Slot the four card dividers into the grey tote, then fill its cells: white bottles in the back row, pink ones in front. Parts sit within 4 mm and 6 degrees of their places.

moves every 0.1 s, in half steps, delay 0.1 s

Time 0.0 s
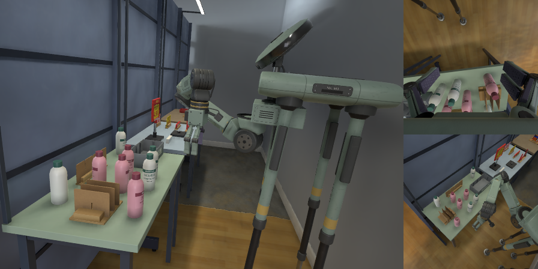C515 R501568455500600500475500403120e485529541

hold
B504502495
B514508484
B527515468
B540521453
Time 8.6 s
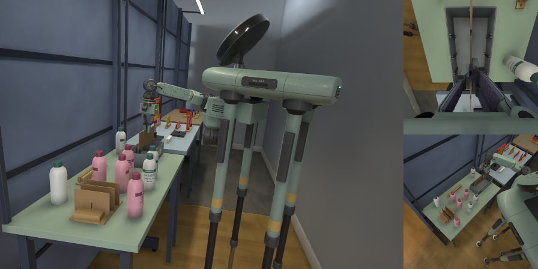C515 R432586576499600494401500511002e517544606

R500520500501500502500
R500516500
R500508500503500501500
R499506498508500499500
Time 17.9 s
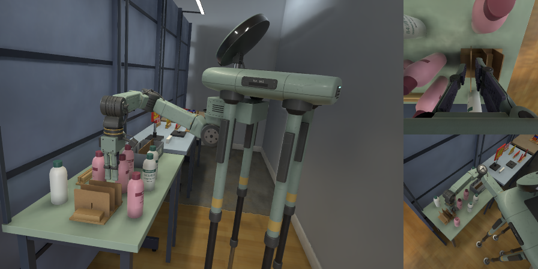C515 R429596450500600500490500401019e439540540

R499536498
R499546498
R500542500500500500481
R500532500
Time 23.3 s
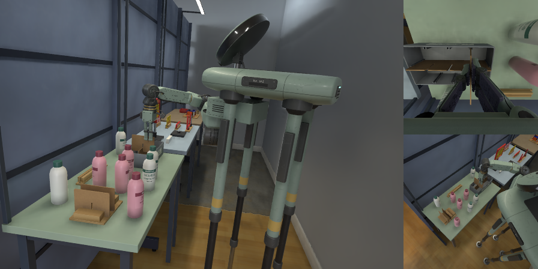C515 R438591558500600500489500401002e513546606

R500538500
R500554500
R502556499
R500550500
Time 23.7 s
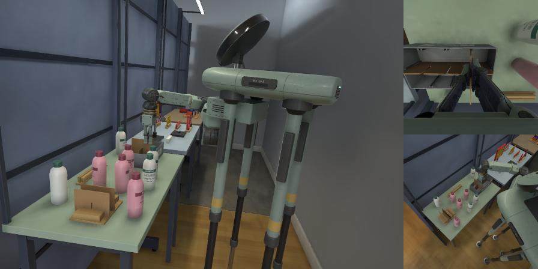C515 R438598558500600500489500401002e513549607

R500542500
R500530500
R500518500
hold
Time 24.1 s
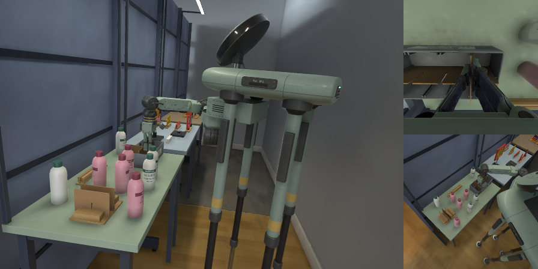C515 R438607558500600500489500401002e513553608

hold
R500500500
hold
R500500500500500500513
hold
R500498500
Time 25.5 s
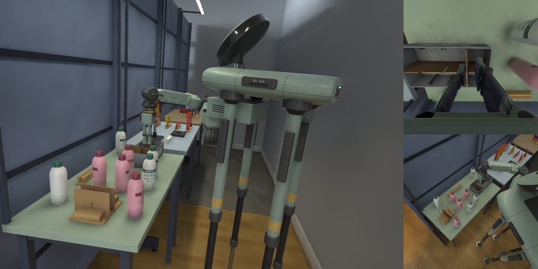C515 R438592554500600500489500401019e510546606

R489460393
R487476386
R488488383
R488494385e403492456
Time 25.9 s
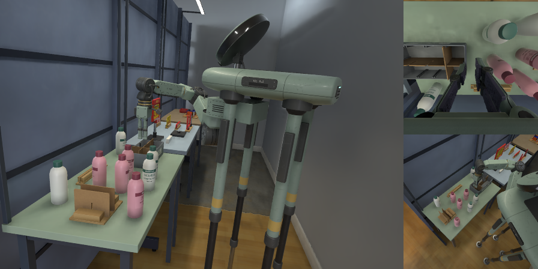C515 R436582533500600500489500401019e496535599

R488498383e399498449
R487500386e404494441
R488498385e402504433
R490498383e405504426
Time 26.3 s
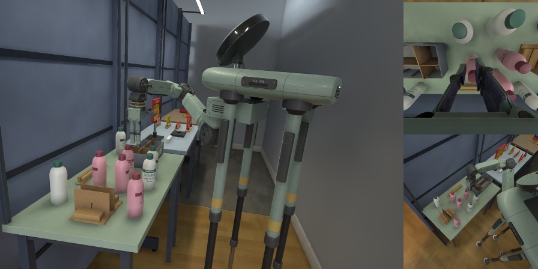C515 R433581510500600500489500401019e476532588

R488498385e415498418
R488498383e415508411
R488498385e422512407
R487500386
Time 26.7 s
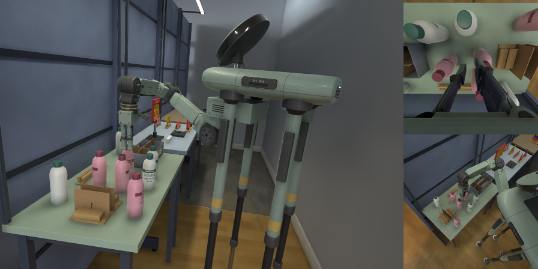C515 R431581486500600500489501401019e457532571

R488500383
R488504385
R488512385e454514395
R488526390e455534397
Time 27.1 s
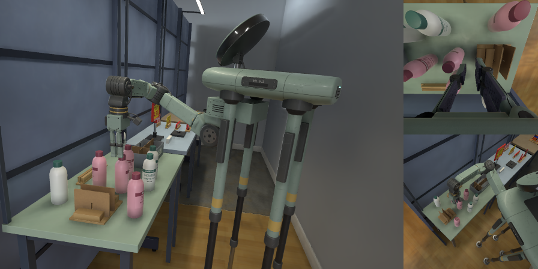C515 R428581462501600500489501401019e445532550

R490548408e464540417
R491564427
R493564458
R496552484
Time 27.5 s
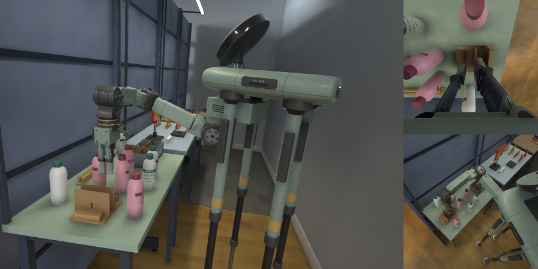C515 R426589442501600501489501401019e438538531

R498530501
R499512503
hold
hold
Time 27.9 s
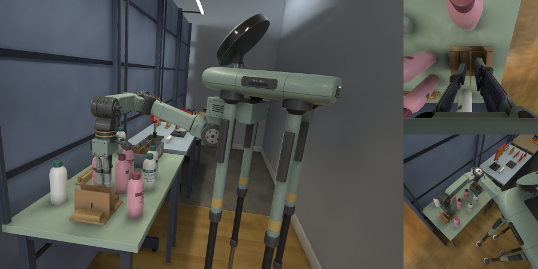C515 R426596440500600500489500401019e436542530

R499518503
R499536503
R498546501
R498544501500500500481
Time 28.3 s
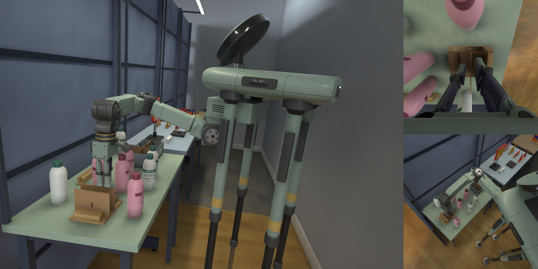C515 R426600440500600500489500401019e436543530

R500532500
R500518500
R500506500
hold
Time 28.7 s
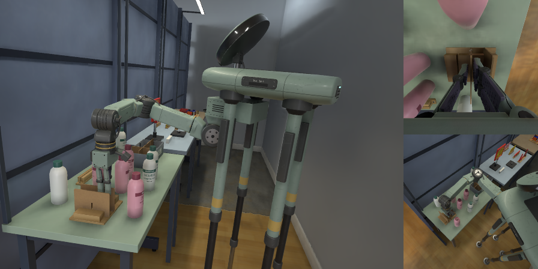C515 R426607441500600500489500401006e435546530

hold
R500500500
hold
hold
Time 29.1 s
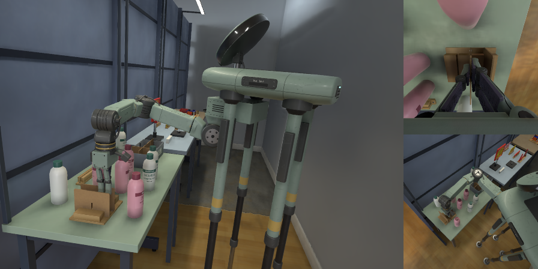C515 R426607441500600500489500401002e435547531

R500476500
R500448500
R500418500
R501400502
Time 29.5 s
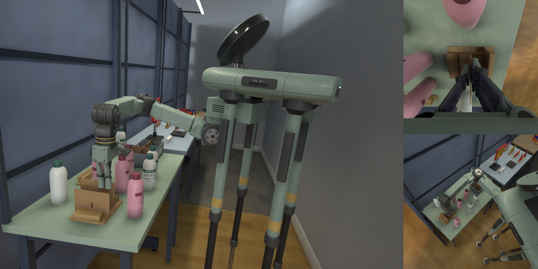C515 R426600441500600500489500401002e436544531

R500386506
R502388516
R503400539
R507412566
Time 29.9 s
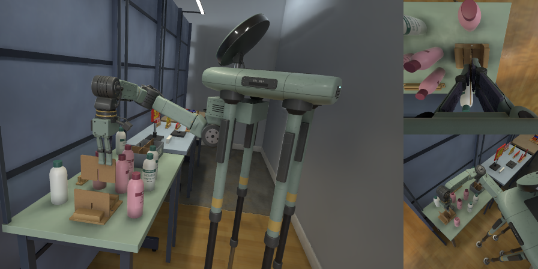C515 R426578443500600499489499401002e439535530

R509434590
R509458603
R509478609
R512490615
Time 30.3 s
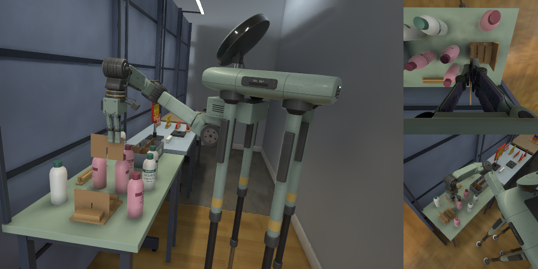C515 R428565461500600499489499401002e445529544

R512498617
R512502617
R512502615
R511502619e567510593
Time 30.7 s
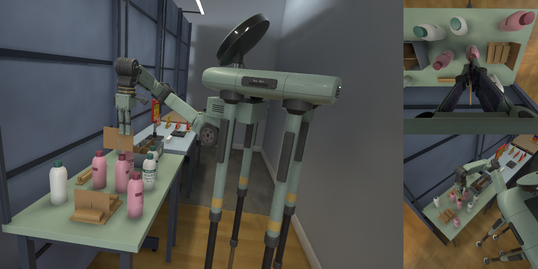C515 R430564485500600499489499401002e453532565

R510502617e581500590
R512502617e585504584
R512502615e590500574
R510502617e595500568
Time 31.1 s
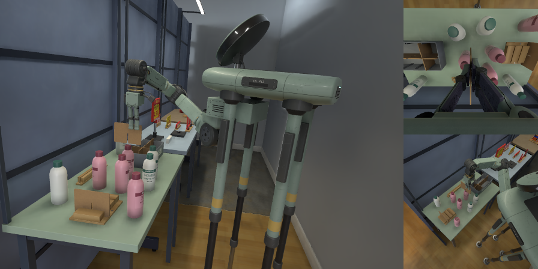C515 R433564509500600499489499401002e468535583

R512500615e599492558
R512502617e599500551
R512500615e600494541
R510500617e591506535
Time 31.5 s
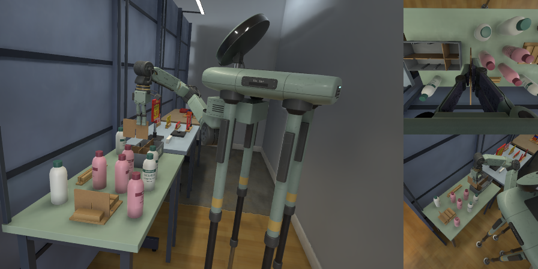C515 R435565533500600499489499401002e488534596

R512502615e588502526
R511510613e584504521
R512520610e574510518
R511534609e575508513
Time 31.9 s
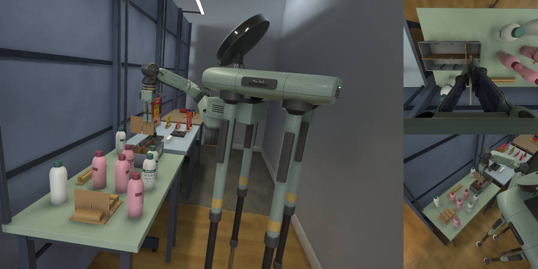C515 R437566556500600499489499401002e507535602

R510556592e562518512
R505570566e541532513
R502566535
R501552515
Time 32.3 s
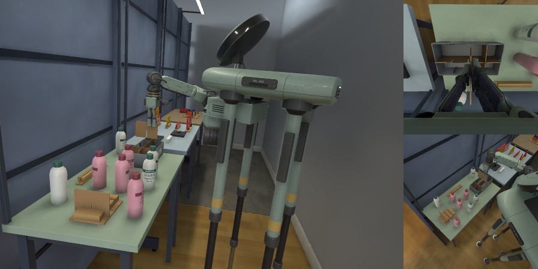C515 R439577573500600499489499401002e519540605

R501532504
R500518500
hold
R500504500
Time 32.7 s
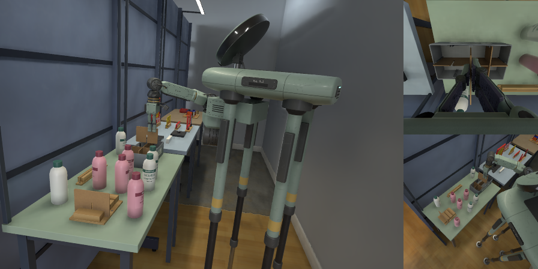C515 R439583574500600500489500401002e521544606

hold
hold
hold
R500506500
R502512499
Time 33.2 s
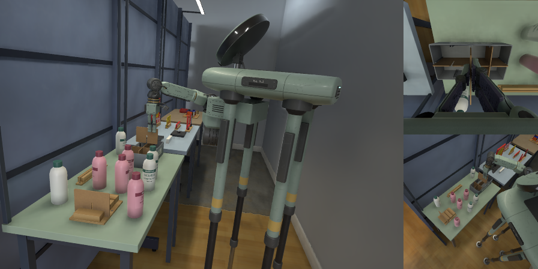C515 R439584574500600500489500401002e521544606

R502522499
R502528499
R500530500
R500524500
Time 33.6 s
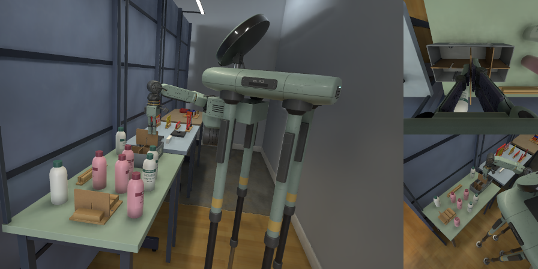C515 R440588574500600500489500401002e521547607

R500514500
hold
hold
hold
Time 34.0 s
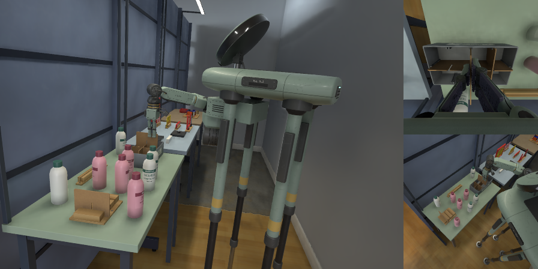C515 R440591574500600500489500401002e522548607

R500520500
R500540500
R500554500
R500556500
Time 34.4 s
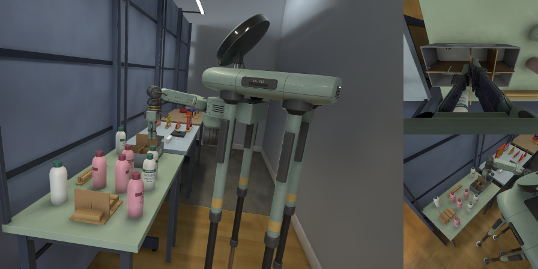C515 R440595574500600500489500401002e522550608

R502552499
R500544500
R500528500
R500516500
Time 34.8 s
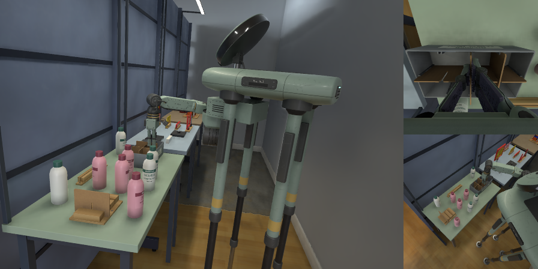C515 R440605574500600500489500401002e522556609

R500506500
hold
hold
R500500500500500500513
R500498500
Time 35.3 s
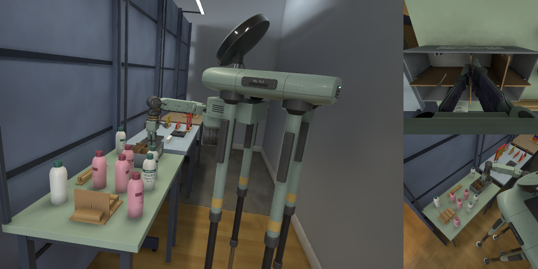C515 R440608574500600500489500401002e523557609

R500492500
R500484500
R500466500
R499448496
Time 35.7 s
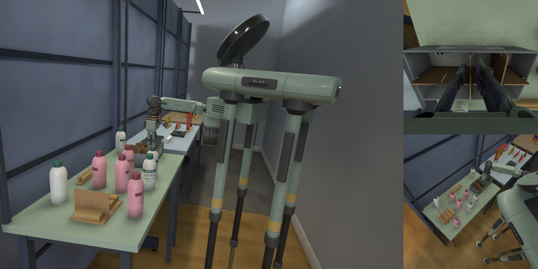C515 R440606574500600500489500401019e523556609

R497424480
R496412459
R494418430e462440484
R490438408
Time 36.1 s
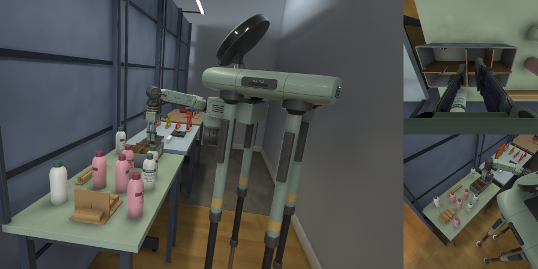C515 R439592570500600500489500401019e520548607

R489464393
R488478385
R488488385
R489494381e422460466
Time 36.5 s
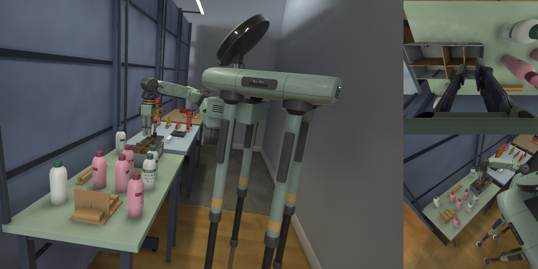C515 R437582550500600500489500401019e508538603

R487500381e418466461
R487500381e401494461
R487498381e398498454
R487498381e394506447
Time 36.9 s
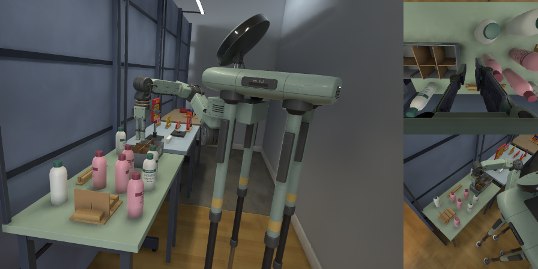C515 R435582526500600501489501401019e490532596

R489498381e397504437
R489500381e402502429
R488500383e403510420
R487498381e409508414
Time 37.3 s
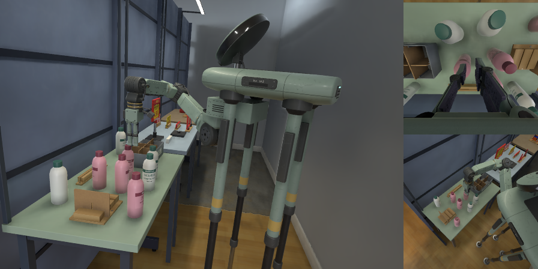C515 R432581501500600500489500401019e469532583

R488498383
R488498383
R488498385e434512400
R487498381e436520393
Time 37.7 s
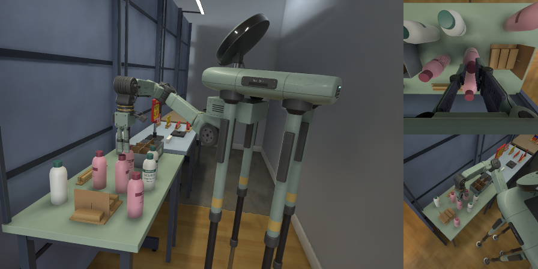C515 R430581477501600500489500401019e453531564

R488502383
R488504385
R488512385
R485524388
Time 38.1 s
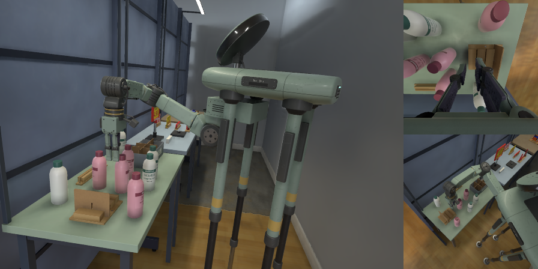C515 R427581453501600500489501401019e442533541

R488546407
R492564424
R493564458
R496552484
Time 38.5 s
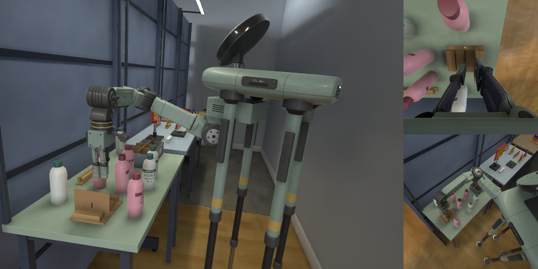C515 R425589433501600501489501401019e437537522

R497530499
hold
hold
hold
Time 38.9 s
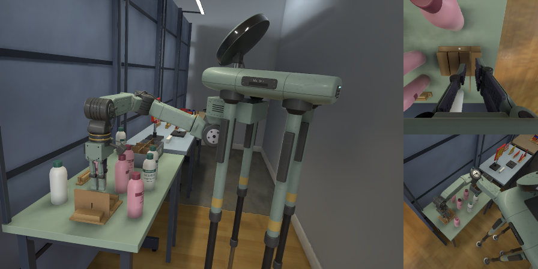C515 R425596431500600500489500401019e436541520

R499518503
R496536501
R496548501
R497544499500500500481
